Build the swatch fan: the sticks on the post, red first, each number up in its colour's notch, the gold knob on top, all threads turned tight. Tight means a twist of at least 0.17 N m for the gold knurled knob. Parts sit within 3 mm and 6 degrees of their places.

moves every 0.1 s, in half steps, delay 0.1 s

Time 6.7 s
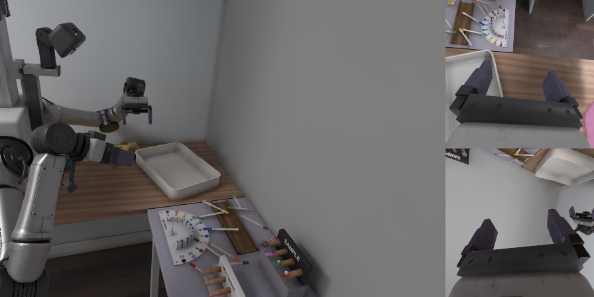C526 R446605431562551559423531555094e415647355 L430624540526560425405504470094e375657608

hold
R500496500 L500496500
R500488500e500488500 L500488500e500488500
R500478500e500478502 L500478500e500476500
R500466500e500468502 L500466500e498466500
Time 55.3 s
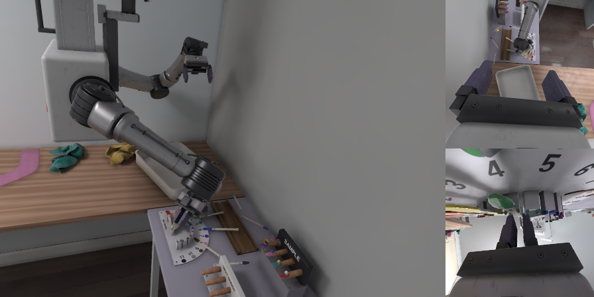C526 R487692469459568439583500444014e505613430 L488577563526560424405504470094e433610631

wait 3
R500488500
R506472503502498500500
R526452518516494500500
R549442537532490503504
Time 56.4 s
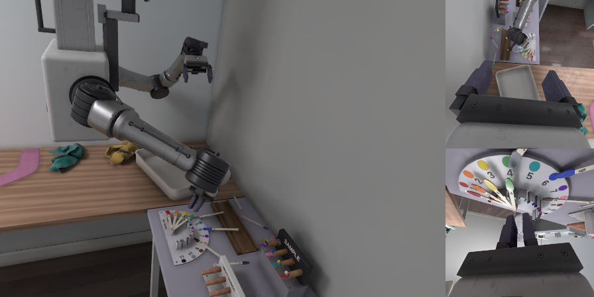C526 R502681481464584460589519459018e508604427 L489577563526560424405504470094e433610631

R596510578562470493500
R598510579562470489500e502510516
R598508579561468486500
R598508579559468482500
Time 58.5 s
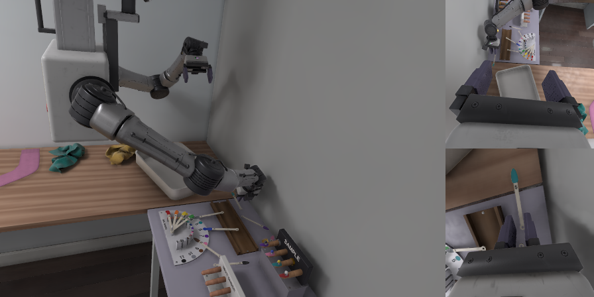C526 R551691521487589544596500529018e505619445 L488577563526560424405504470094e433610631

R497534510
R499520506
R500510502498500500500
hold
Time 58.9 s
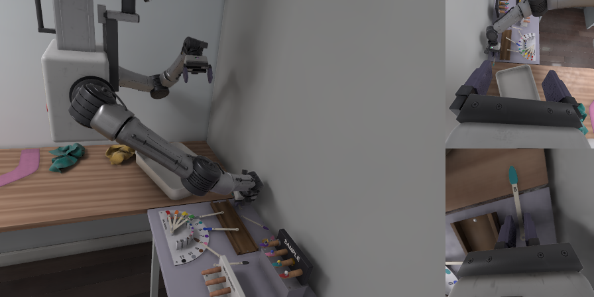C526 R550699523487589544596500529018e503624451 L488577563526560424405504470094e433610631

hold
hold
R500500500500500500482
hold
hold
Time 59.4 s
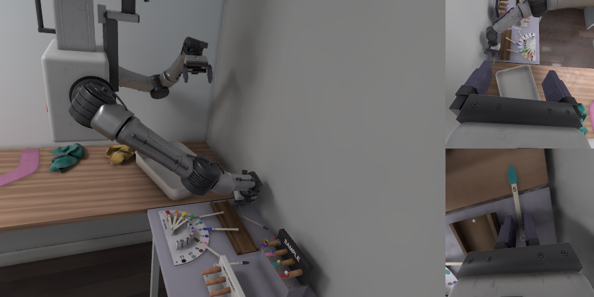C526 R550699523487589543596500529018e503623451 L488577563526560424405504470094e433610631

hold
hold
hold
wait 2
R500488500
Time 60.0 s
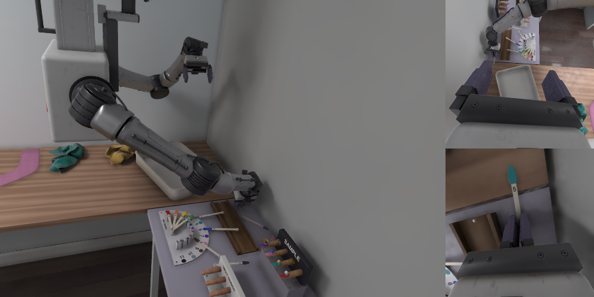C526 R550699523487589543596500529007e503623451 L488577563526560424405504470094e433610631

R496472497500502500500
R482446481500512500500e511464435
R463430462500522500500e511450398
R440440441500534502500
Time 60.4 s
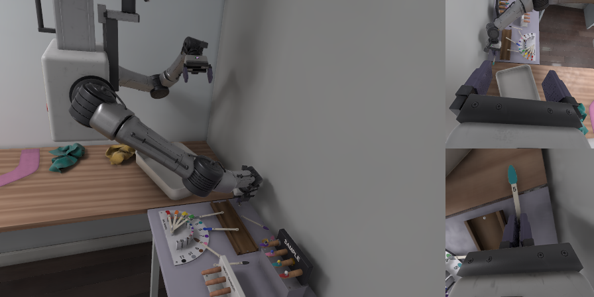C526 R547691521490590543597500523007e505620444 L489577563526560424405504470094e433610631

R419462428502544502500
R408478422502550502500
R405488418502552502500
R405492416500554500500
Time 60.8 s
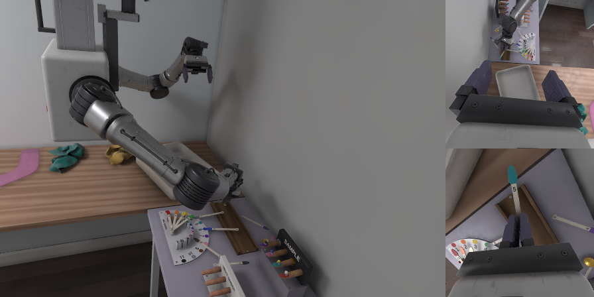C526 R530683505504589545600500490007e501611417 L488577563526560424405504470094e433610631

R403494413500554500500
R405496416500554502500
R407496414500554502500
R411498416500554500500
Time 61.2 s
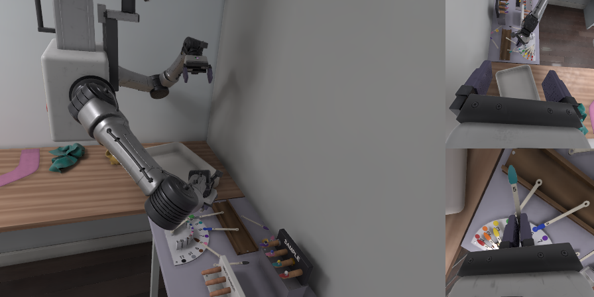C526 R510682487522589539588500452007e488610396 L488577563526560424405504470094e433610631

R414504421500550500500
R429512435500542500500
R448520452500530500500
R471520474500518500500
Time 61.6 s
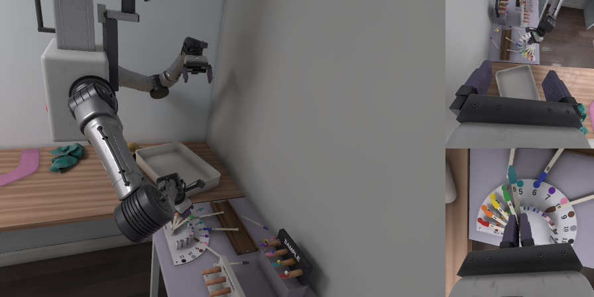C526 R493683471534589530567500425007e475609383 L488577563526560424405504470094e433610631

R489516490
R498508498
hold
hold
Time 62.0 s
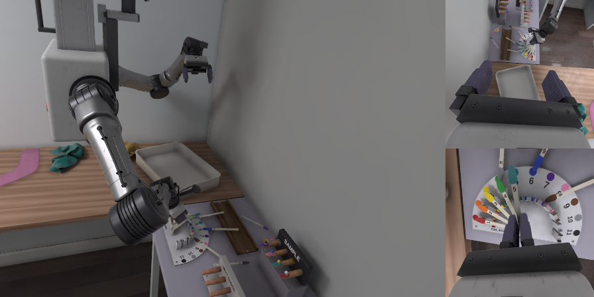C526 R490686468535589528563500422007e472610381 L488577563526560424405504470094e433610631

hold
R502502500
R502506500
R500510502
R498512502e505504505
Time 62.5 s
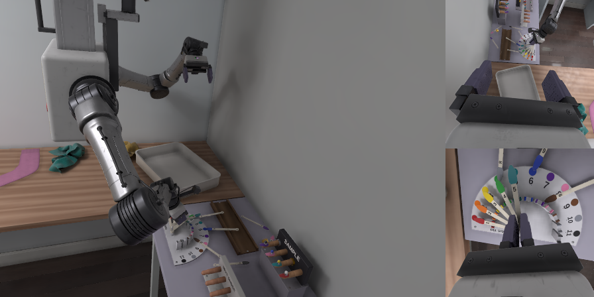C526 R490686468535589528563500422007e472610381 L488577563526560424405504470094e433610631

R500510500
R502510500
R500510500
R500510500
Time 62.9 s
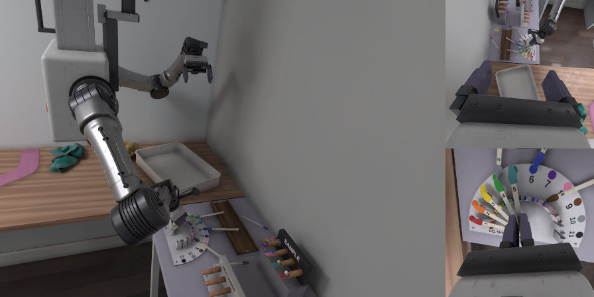C526 R490689469535589528563500422007e473611382 L488577563526560424405504470094e433610631

R500510500
R500512500
R500512500
R500510500
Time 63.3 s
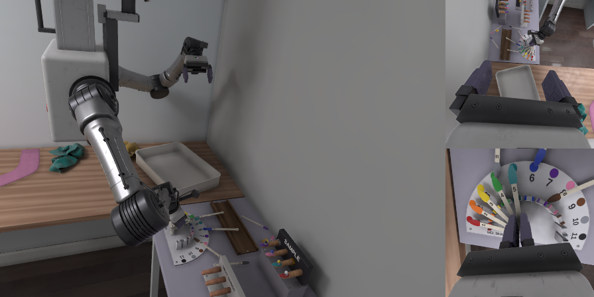C526 R490691468535589528563500422007e472612383 L488577563526560424405504470094e433610631

R500508500
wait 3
R500500500500500500510
R500500500500500500507
hold
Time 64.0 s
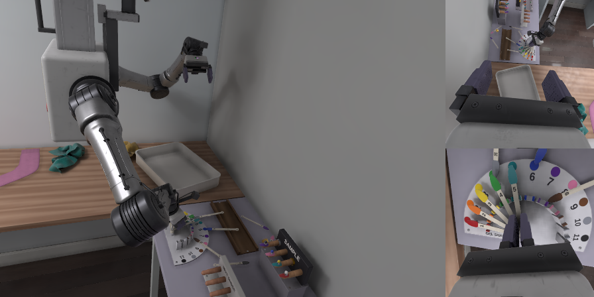C526 R490692468535589528563500422007e472613383 L488577563526560424405504470094e433610631

hold
hold
hold
hold
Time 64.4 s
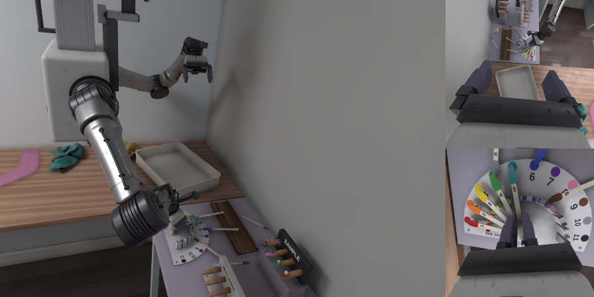C526 R490692468535589528563500422014e472613383 L488577563526560424405504470094e433610631

hold
R500488500
R502472500498496498500
R516452502487478490500
R530440504476456482504
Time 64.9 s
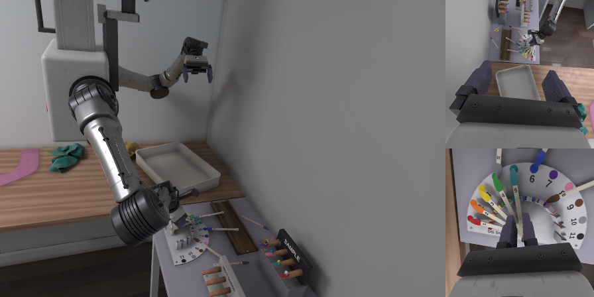C526 R490688469536589528565498424014e472612382 L488577563526560424405504470094e433610631

R539450508465438475500
R546472507460426472500
R547488509456422471500e533488523
R548494507453422473500
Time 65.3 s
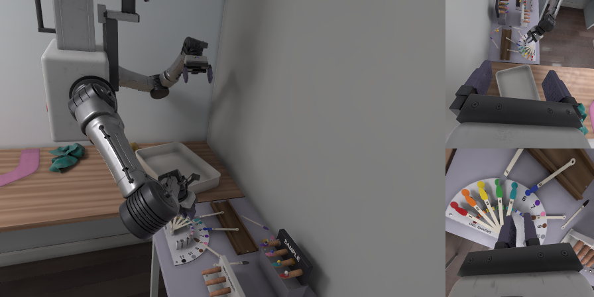C526 R499680470540589522589468467018e477607384 L488577563526560424405504470094e433610631

R548498507451422475500
R547500509451424477500
R547498509451424477500
R548498507449424478500
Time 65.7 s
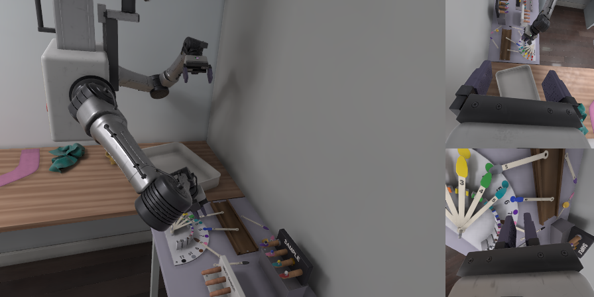C526 R510679472546588515581452533018e484606389 L488577563526560424405504470094e433610631

R548498505446424480500
R547498509446424482500e536482533
R545502509448428484500e536480533
R544504506449432487500
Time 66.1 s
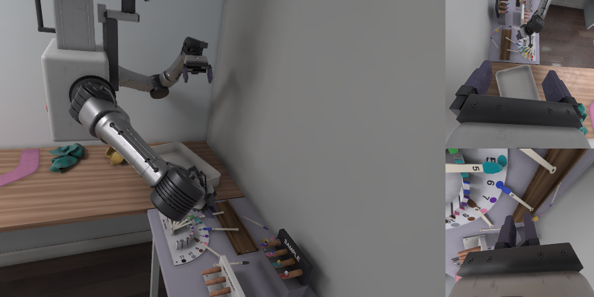C526 R520679473552585508539467586018e491603396 L488577563526560424405504470094e433610631

R534510505457446490500
R524512503467460493500
R512512502480476497500
R506510501
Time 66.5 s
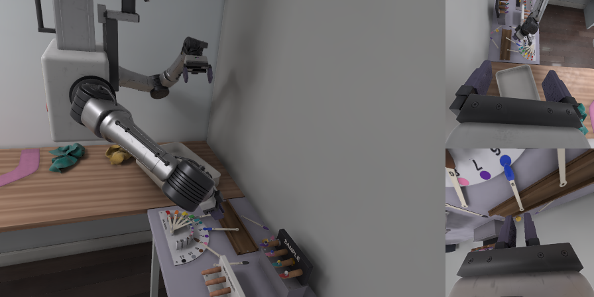C526 R527681474555583504503494600018e496601402 L488577563526560424405504470094e433610631

hold
R500502500500500500500
hold
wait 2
R506506501
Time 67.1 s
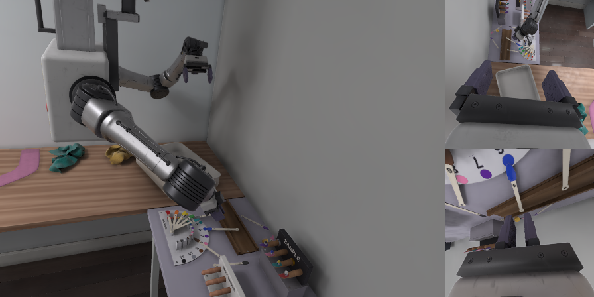C526 R527682474555583503501495600018e497601403 L488577563526560424405504470094e433610631

R514514500
R524526501
R532536501500500498500
R536538501
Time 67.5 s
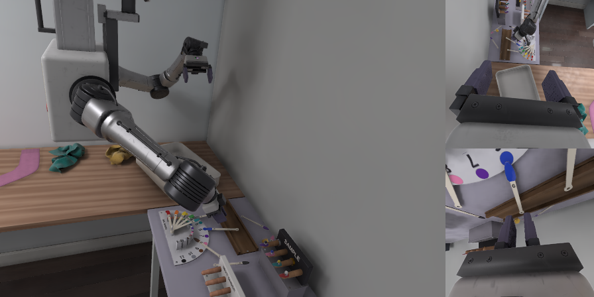C526 R530685474555583503501495600018e497602404 L488577563526560424405504470094e433610631

R534536501
R528528502
R520522501
R512512500
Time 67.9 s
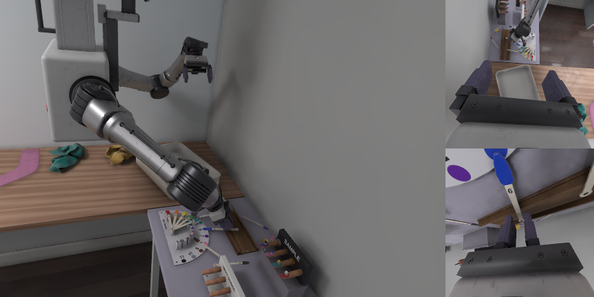C526 R537693475556583503501495600018e499606409 L489577563526560424405504470094e433610631

R506506499
hold
hold
R500500502500500500482
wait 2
R500500500
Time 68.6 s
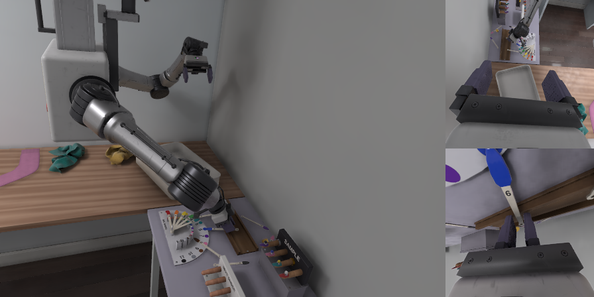C526 R539695475556583503501495600018e499607410 L488577563526560424405504470094e433610631

hold
hold
hold
hold
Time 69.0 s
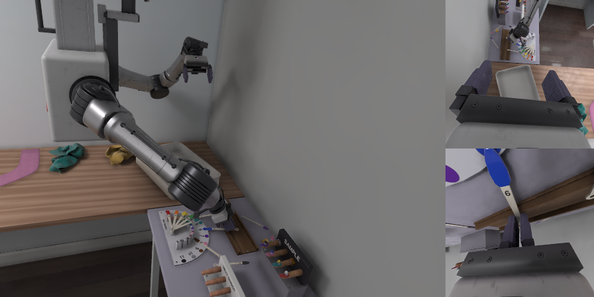C526 R539695475556583503501495600007e499607410 L488577563526560424405504470094e433610631

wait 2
R500488500
R496472497500506500500
R481452491500534502500e505482497
R464444487499564504500e507490507
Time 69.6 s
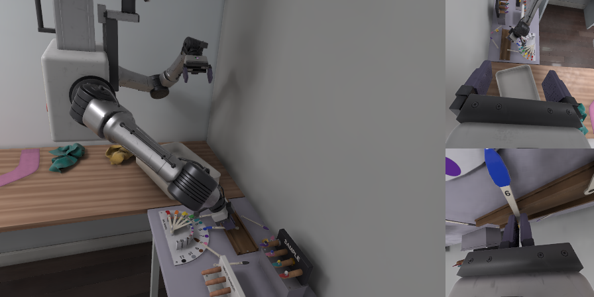C526 R539692474556583502503495600007e499605409 L488577563526560424405504470094e433610631

R450456485499586506500e509504520
R440476481499598506500e508520527
R436488483501602506500e504528527
R432494482501602506500e499532522
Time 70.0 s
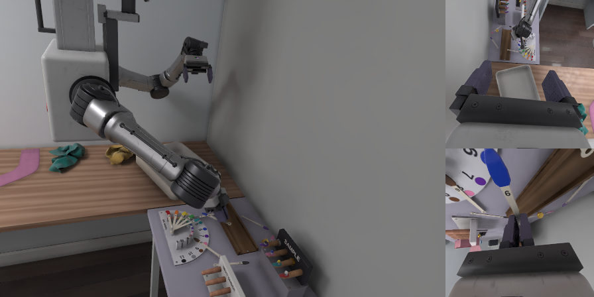C526 R529683471545585472558496582007e501606412 L489577563526560424405504470094e433610631

R432496484501602504500e494532513
R431498486503604505500e490530503
R433498488504604503500e485526492
R433498490504602503500e481522481
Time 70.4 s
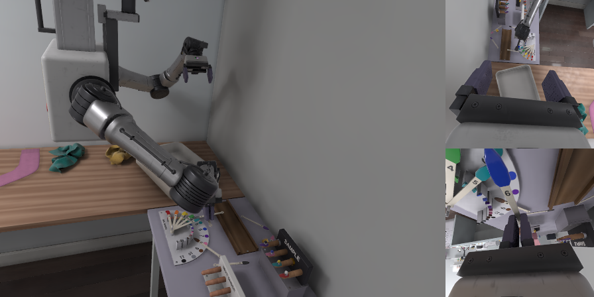C526 R514681468512587452598497519007e499612414 L488577563526560424405504470094e433610631

R434498493506602501500e474518470
R434500493506602501500e469512459
R438502495504598501500
R444506498504592499500
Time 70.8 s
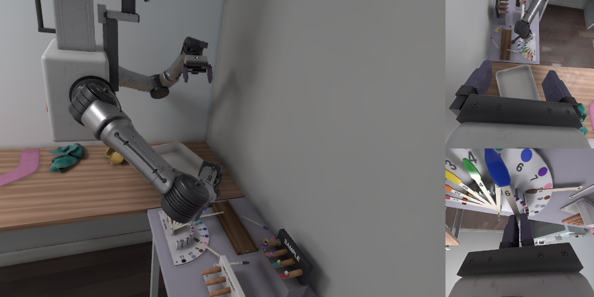C526 R500681466476589461584499445007e494616408 L488577563526560424405504470094e433610631

R454514499505574497500
R468522497502554498500
R482520499500530500500
R494514501500512500500
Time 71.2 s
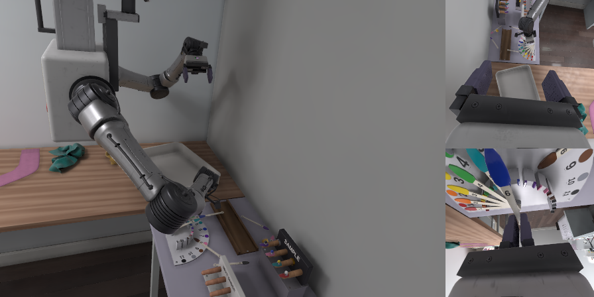C526 R490684465460590482542500409007e487617399 L488577563526560424405504470094e433610631

hold
hold
hold
R502502498
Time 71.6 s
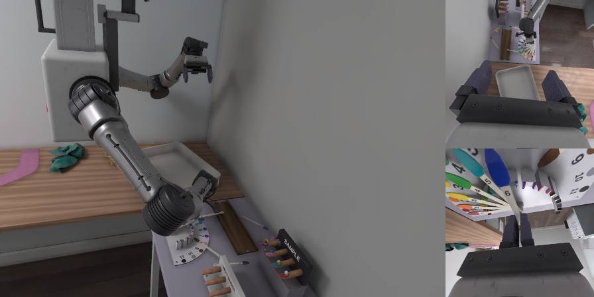C526 R489686465459590484537500407007e486618399 L488577563526560424405504470094e433610631

R502506498
R500510498
R500510500
R500510500
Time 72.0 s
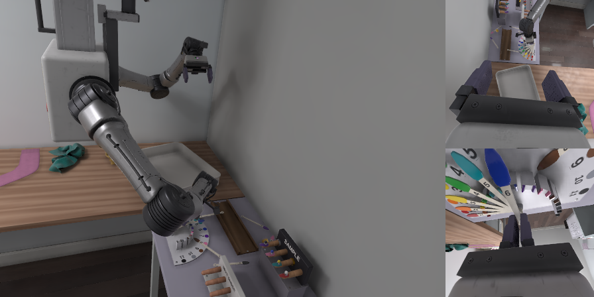C526 R489687465459590484537500407007e486618399 L488577563526560424405504470094e433610631

R500510500
R500510500
R500510500
R500510500
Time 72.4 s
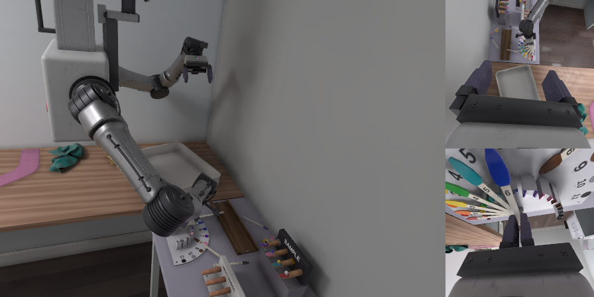C526 R489689465459590484537500407007e486619399 L488577563526560424405504470094e433610631

R500508498
R500508498
R502510500
R502508500
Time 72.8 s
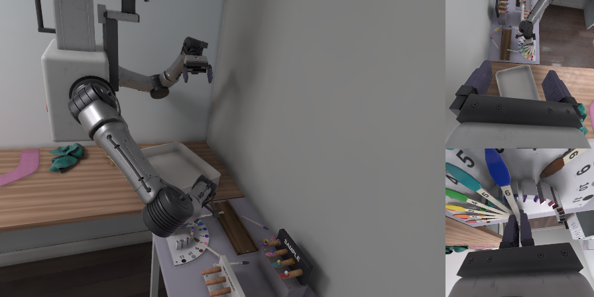C526 R489691465459590484537500407007e486620400 L488577563526560424405504470094e433610631

hold
hold
R500500500500500498510
R500500500500500498507
hold
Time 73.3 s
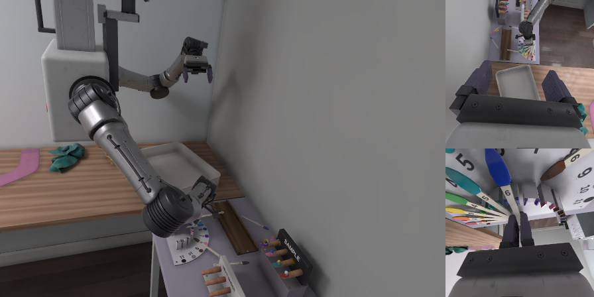C526 R489692465459590484537500407007e486621400 L488577563526560424405504470094e433610631

hold
hold
hold
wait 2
R502486500
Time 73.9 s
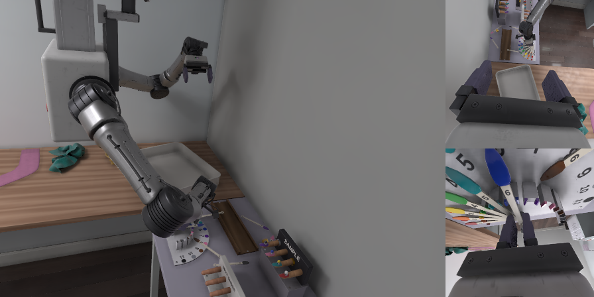C526 R489692465460590484537500407014e486621400 L488577563526560424405504470094e433610631

R508470503498502498500
R538454518494512487500
R570446534490522472504
R600462551486532460500e538490544
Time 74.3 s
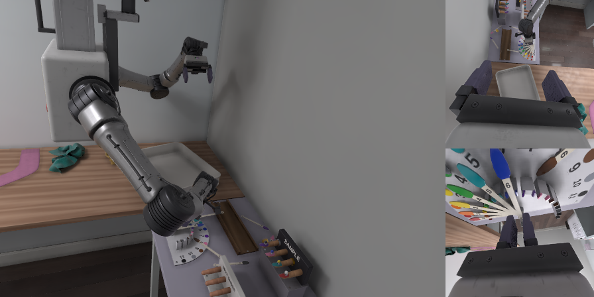C526 R492686467463591484533497406014e487619400 L488577563526560424405504470094e433610631

R617486559484538453500
R624500562489542450500
R624506564491542448500
R624508562496542447500
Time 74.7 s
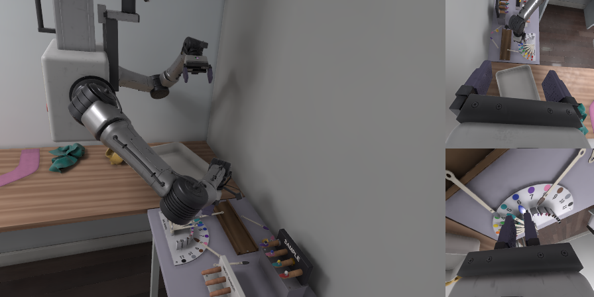C526 R516681479489598481503481402018e495619412 L489577563526560424405504470094e433610631

R624506562499542447500e527510579
R621508560501540448500e523510580
R613510557503536450500e517512581
R590516545506528458500
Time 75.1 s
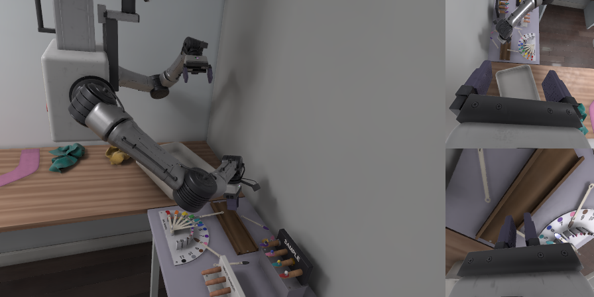C526 R543683492520595477465485407018e501621430 L489577563526560424405504470094e433610631

R564518533506520471500
R536518517505510482500
R513514506
R502510500500500498500
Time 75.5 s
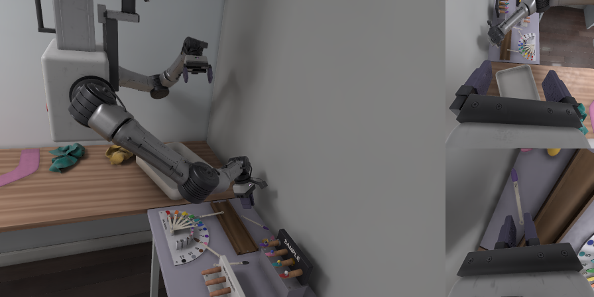C526 R558686500537590476449498414018e502624441 L488577563526560424405504470094e433610631

hold
hold
hold
hold
